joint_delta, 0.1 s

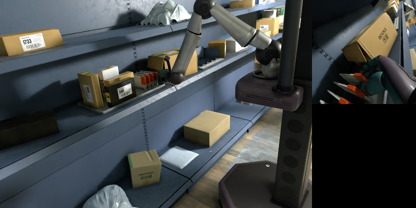R joints -28 52 1 102 66 -66 56, 653 121 856, 95 13 -27, 14 -99 0, 17, tips 15 30 124, 24 63 125, 6 63 126, -10 40 66, -21 39 60. Torso joints 585. Base. Camera -316 1126 1258, 65 -65 -39, -73 -67 -10

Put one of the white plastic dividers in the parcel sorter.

R500500500500500500500490t500505500i500495500m500495500r500500501l500500501 B500500500
